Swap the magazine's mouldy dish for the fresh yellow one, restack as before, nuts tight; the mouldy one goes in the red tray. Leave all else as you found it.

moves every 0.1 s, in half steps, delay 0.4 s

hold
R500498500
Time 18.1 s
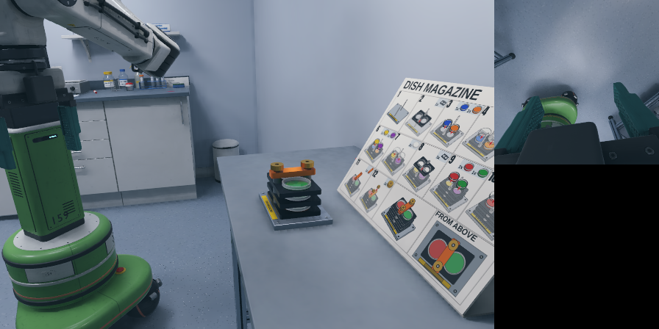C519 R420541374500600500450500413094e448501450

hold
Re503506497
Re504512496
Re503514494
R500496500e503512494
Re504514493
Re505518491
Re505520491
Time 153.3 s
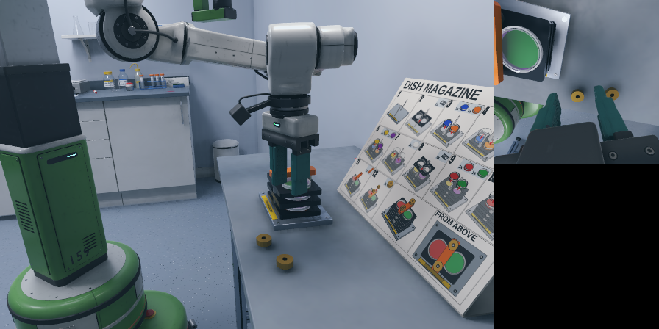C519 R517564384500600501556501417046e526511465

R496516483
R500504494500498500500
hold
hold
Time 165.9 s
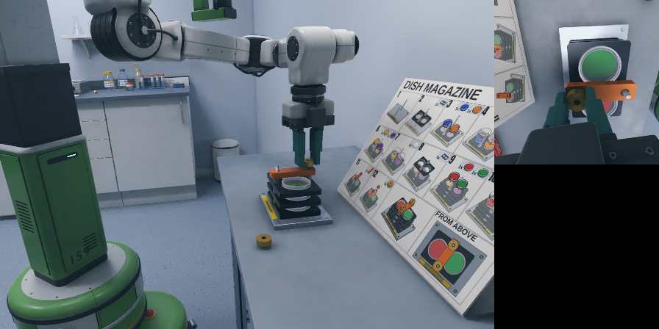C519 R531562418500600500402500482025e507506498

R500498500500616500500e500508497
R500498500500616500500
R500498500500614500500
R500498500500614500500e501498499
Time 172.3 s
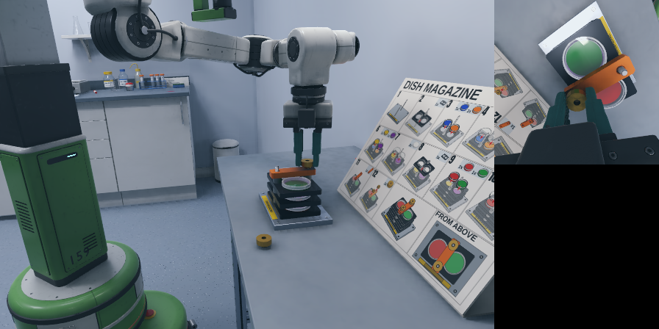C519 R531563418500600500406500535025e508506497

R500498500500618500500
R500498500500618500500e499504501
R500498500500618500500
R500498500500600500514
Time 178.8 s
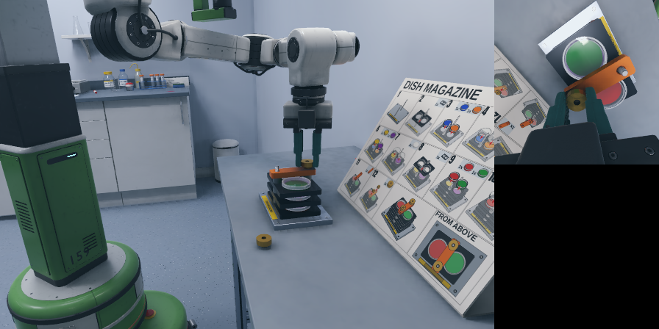C519 R531563418500600500406500534025e508506497

R497498500500618500500
R499498501500618500500e499500501
R499498501500616500500
R499498501500596500514
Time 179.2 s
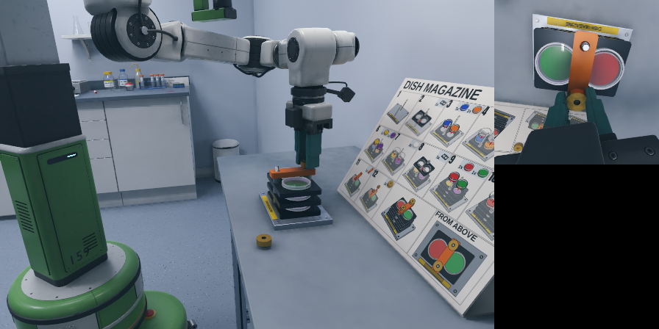C519 R531563418500600500463500593025e508506497

R499498501500552500510
R499498501500516500500
hold
hold
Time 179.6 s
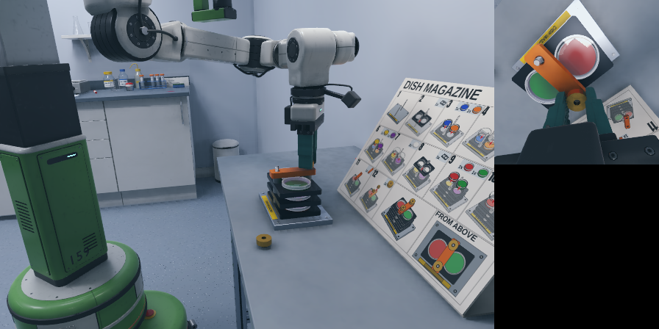C519 R531563418500600500547500588025e507506497

hold
R500500500500482500500
R500500500500438500500
R499500499500402500500
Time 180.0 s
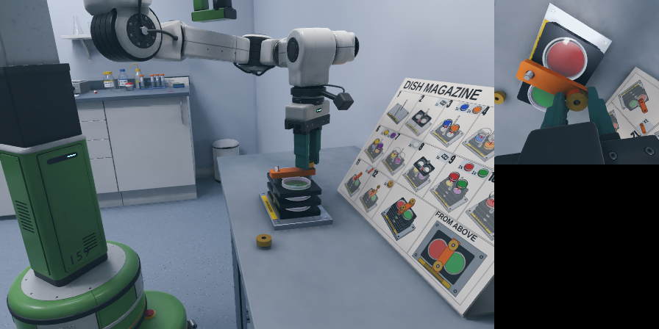C519 R531563418500600500567500574034e507505498

R499500499500388500500
R500500500500386500500e498516496
R500500500500386500500
R500500500500386500500
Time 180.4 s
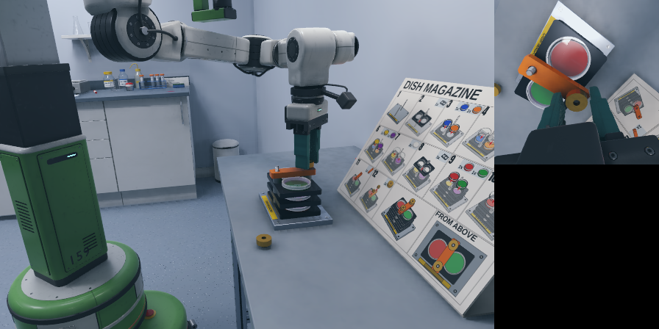C519 R531563419500600500550500586035e507506498

R500500500500386500500
R500498500500386500500e497520497
R500498500500386500500
R499500501501386501500
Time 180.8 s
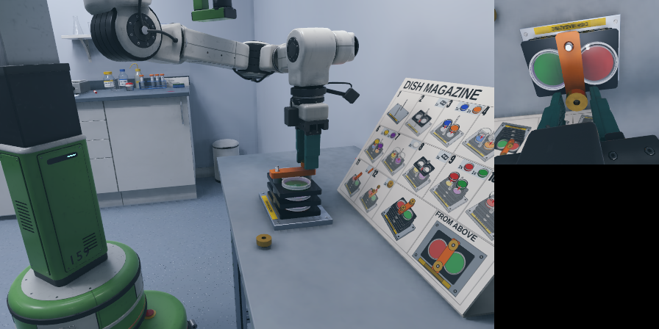C519 R531563418500600500469500595035e507511497

R499500499500386500500e501494501
R500500500500386500500e502486504
R500498500500386500500
R500500500500386500500e500504497
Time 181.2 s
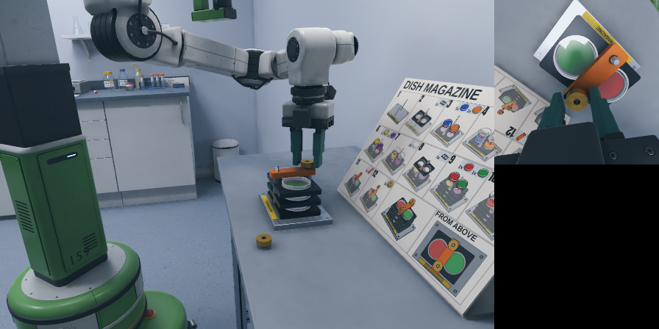C519 R531563419500600500408500539035e506516496

R500500500500386500500e503488500
R500498500500386500500
R500500500500386500500e500504500
R500500500500386500500e503490500
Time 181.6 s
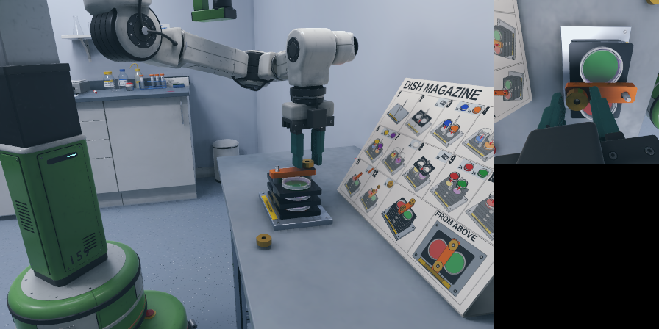C519 R531563418500600500410500456035e506517496

R499498501500386500500
R499498499500386500500e498514496
R499500499500386500500e503492500
R500500500500386500500e502490504
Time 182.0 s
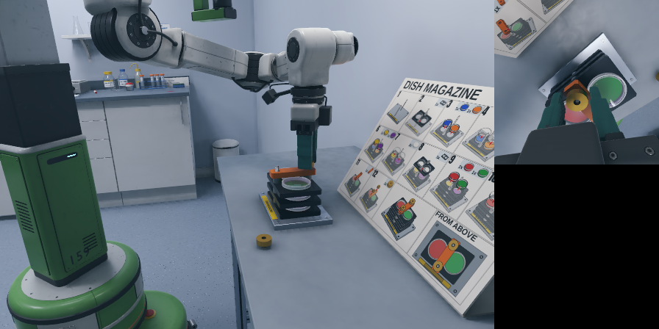C519 R531563418500600500473500404035e506517496

R501500501500386500500
R500500500500400500482e496518499
R499498499500436500500e500500500
R500498500500470500500
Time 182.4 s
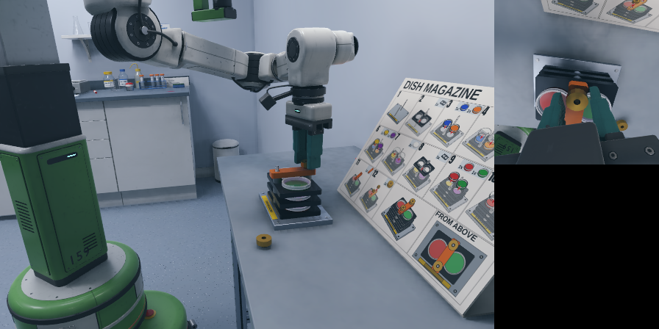C519 R531563418500600500555500417035e506516496

R500500500e501492501
hold
hold
hold
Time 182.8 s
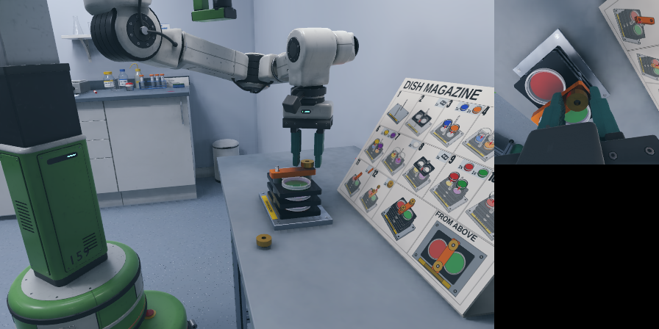C519 R531563418500600500596500471035e506518496

hold
hold
R500500500500544500500
R500500500500588500500
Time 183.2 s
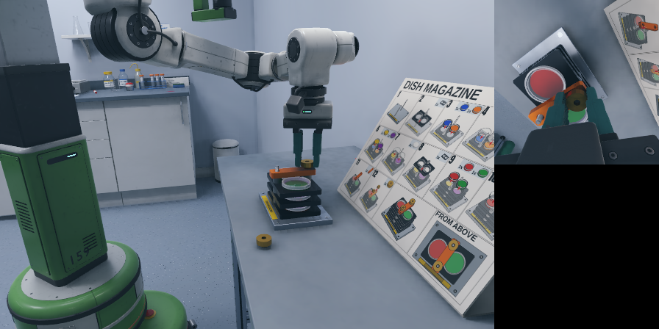C519 R531563418500600500597500475027e506517496

R500500500500606500500e503472508
R499500501500606500500
R499500501500608500500
R499500501500608500500
R499500501500606500500e502478504
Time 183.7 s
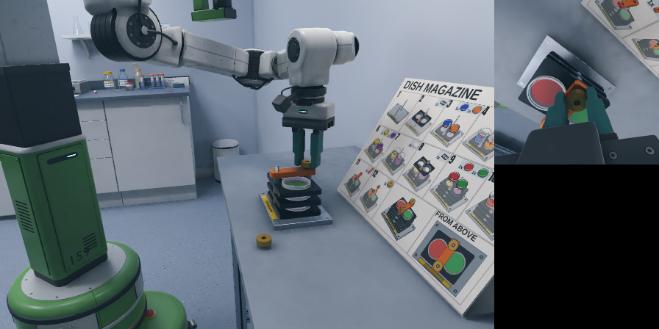C519 R531563418500600500578500438027e506515496

R499500501500606500500
R499500501500608500500
R499500501500608500500e502478504
R499500501500606500500e500488503
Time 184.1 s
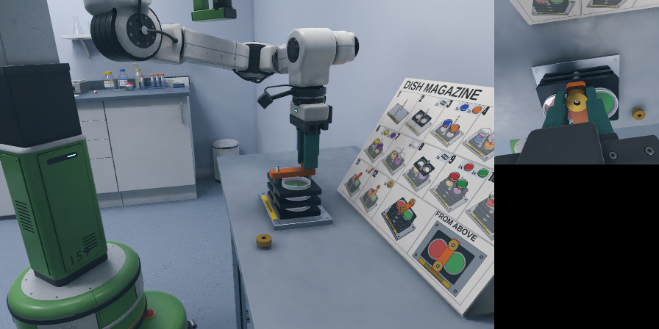C519 R531563418500600500510500400027e507510497

R499500501500606500500
R499500501501606501500
R499500501501608501500e500506500
R499500501500608500500
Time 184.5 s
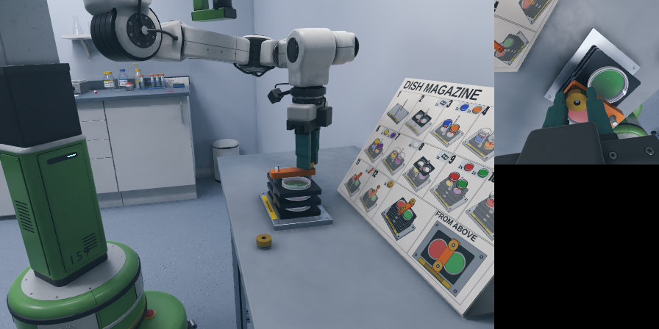C519 R531563418501600500435500424027e507506497

R499500501500606500500e497504503
R499500501500606500500
R499500501500608500500
R499500501500608500500e500504497
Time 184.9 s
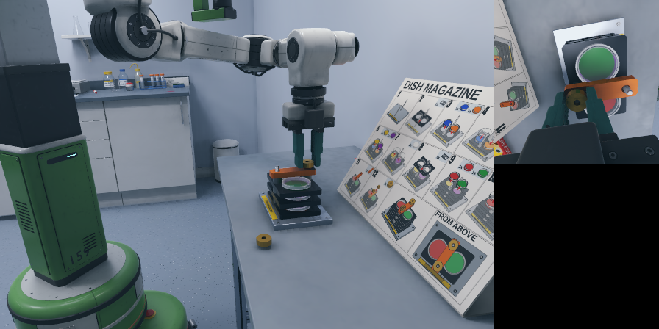C519 R531563418500600500400500493027e508505497

R499500501500606500500
R499500501500596500500
R499500501500584500500e499502501
R499500501500572500500
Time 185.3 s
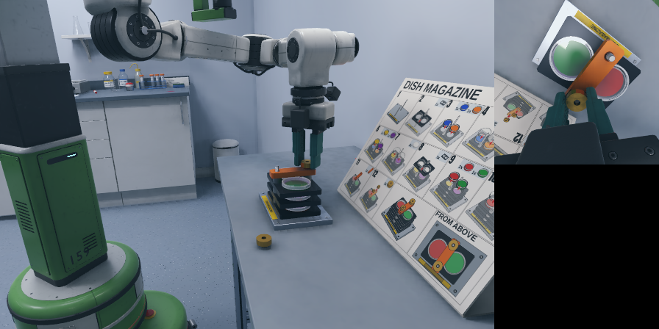C519 R531563418500600500425500566027e507505498

R499500501500560500500
R500500500500544500500
R500498500500530500500
R500498500501518499500
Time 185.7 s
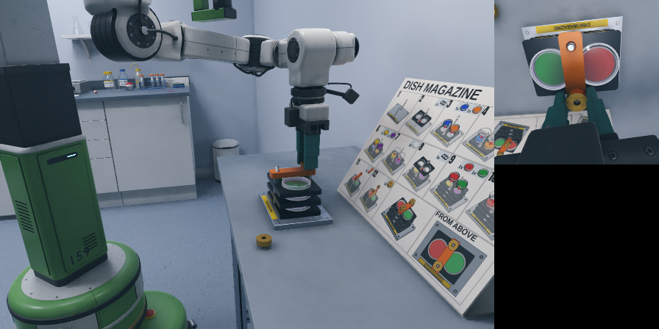C519 R531563418500600499483500598027e507506498

hold
R499498501500504500500
hold
hold
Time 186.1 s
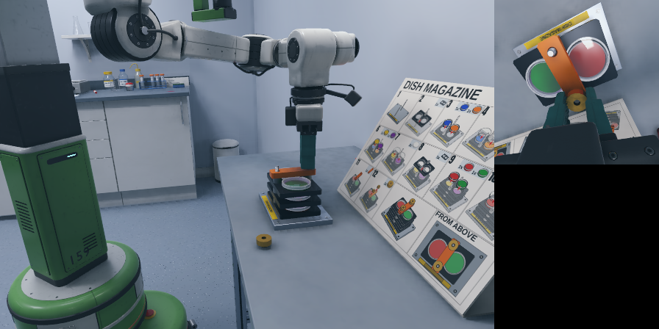C519 R531563418500600500511500599025e507505498

R499498501500504500519
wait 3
R500500500
hold
hold
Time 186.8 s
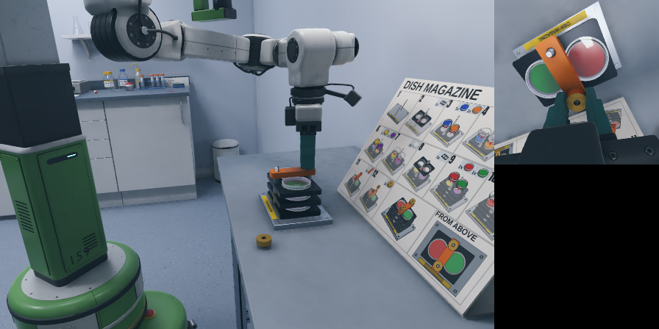C519 R531563418500600500513500599025e507505498

hold
R497480497500496500500e503504494
R495460493500490500500e505500494
R488460481500468500500
R479472470500444500500
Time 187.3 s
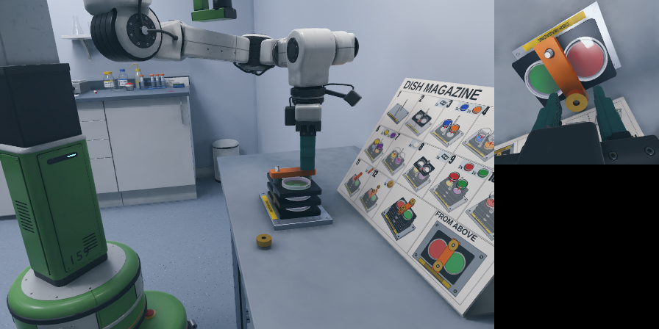C519 R531563419500600500514500599044e507505498

R470490456500424500500
R464506448500408500500
R462520444501402501500e532524450
R462526444500400500500
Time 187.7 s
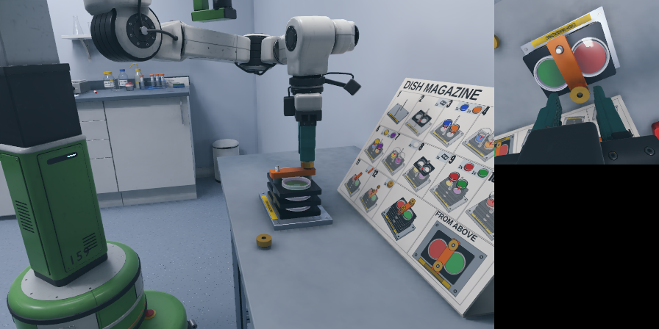C519 R530557417500600500502500600044e509505496

R461530445500400500500
R461534445500400500500
R461540442500398500500
R459544441500396500500e513556436
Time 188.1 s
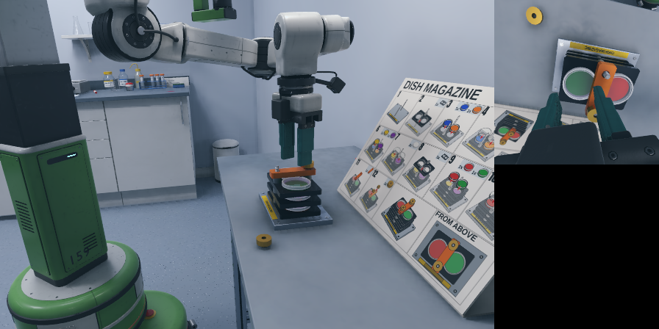C519 R523558406500600500442500582044e515508488

R461544445500402500500e517524443
R465542452500412500500e518506451
R474536463500430500500e510512463
R480530474499452501500
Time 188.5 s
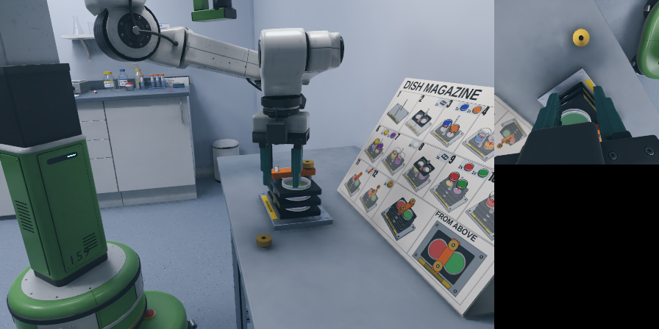C519 R515565394500600500402500520044e519519475

R489518485499472499500
R497508494
R500500500500498500500
hold
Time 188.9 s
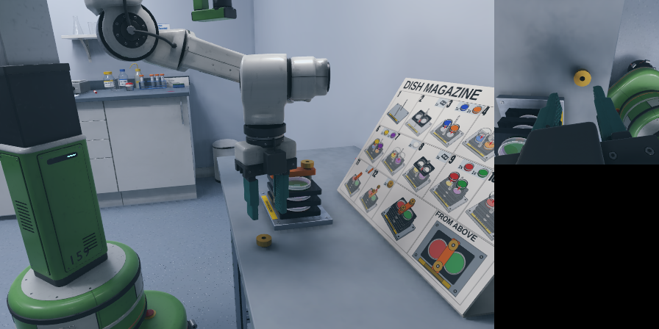C519 R507574383500600501410500457044e522523464

hold
R500508500
R500518500
R499528499
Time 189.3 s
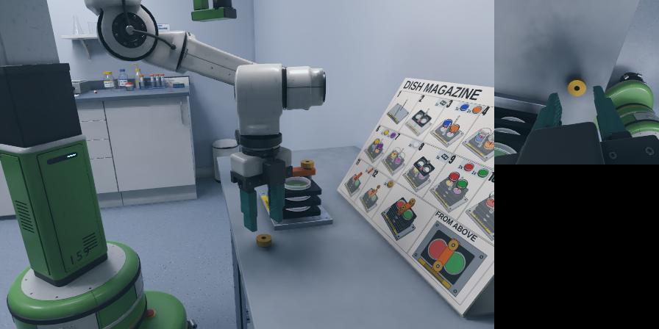C519 R506577382500600500416500446044e522526462

R499534499
R500532500
R501524501500500500473
R500514500
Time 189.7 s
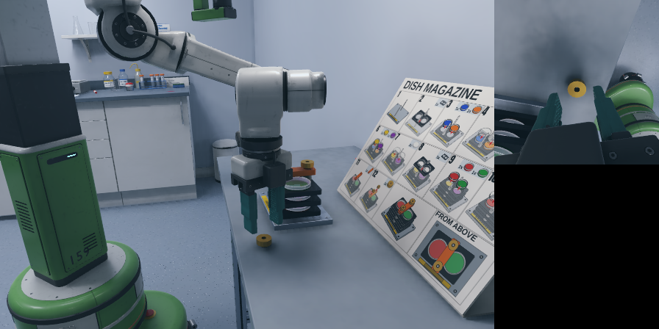C519 R506579382500600500416500446044e521527462

R500506500
R500502500
hold
hold
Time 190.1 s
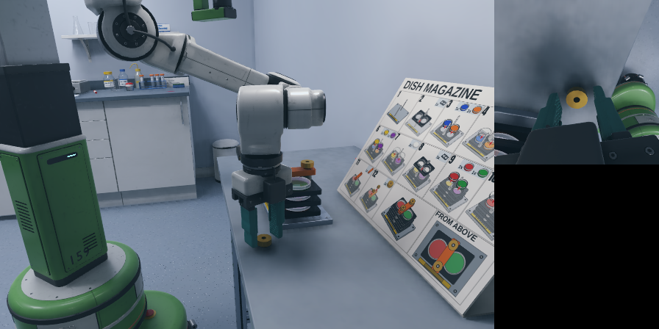C519 R506585381500600500416500446044e520531463

hold
hold
hold
R500480503500494500500
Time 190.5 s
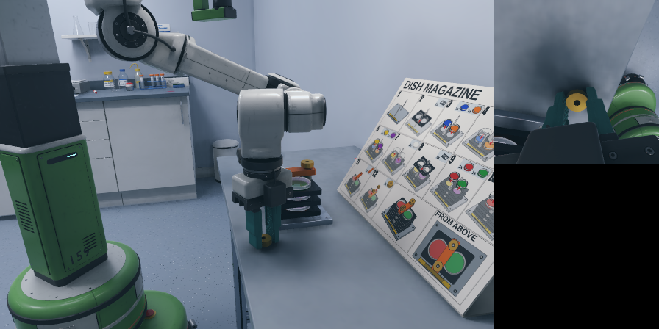C519 R506586381500600500416500446027e519531463

R502458510500484500490
R505438524500454500500e507470522
R510430539500424500500e507452536
R513432548500408500500e506436549
R514440553500400500500e498440552
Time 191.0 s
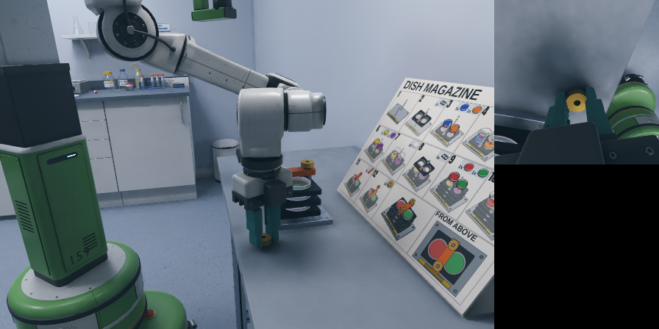C519 R506585382500600500416500445025e520531463

R514448553501398501500e493444556
R512454552501398501500e485460554
R514458550500398500500e483450555
R515462552500396500500e477458555
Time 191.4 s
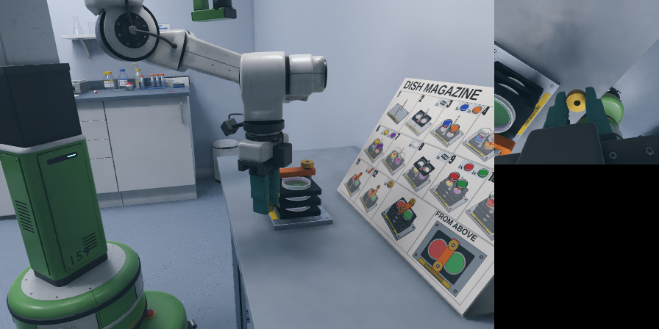C519 R508571389500600500452500412025e521521470

R514466553500396500500e470476554
R512474552500400500500e465492552
R512484546500408500500
R512494541500420500500
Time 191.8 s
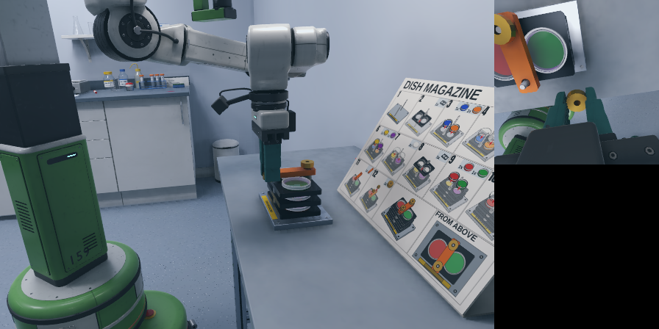C519 R511561400500600500527500404025e518510482

R508508529500444500500
R505518518500466500500
R502516507500484500500
hold
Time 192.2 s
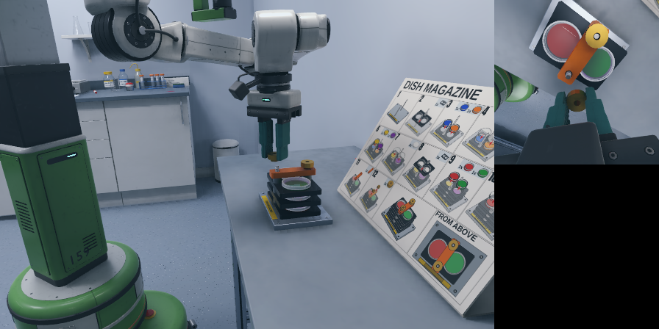C519 R514555411500600500585500447025e511508493

hold
hold
R500502500
R500506500
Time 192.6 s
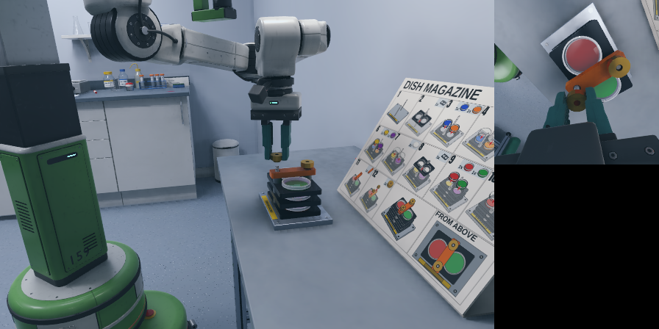C519 R515558416500600500597500474025e506511497

R500512500
R499516501
R499516501
R500510500500508500500
R500504500500548500500e503486500
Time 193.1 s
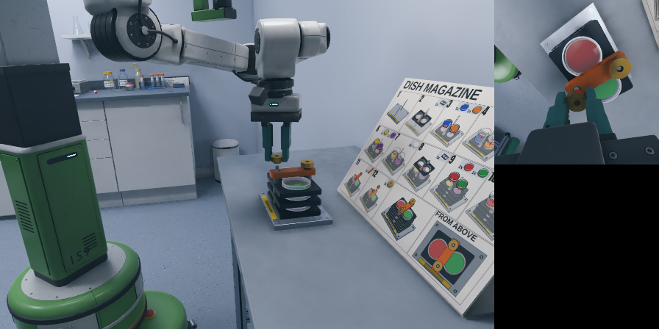C519 R515559416500600500597500474025e506511497

R501502499500592500500
R501502499500614500500e506472503
R501502499500620500500
R500500500500618500500
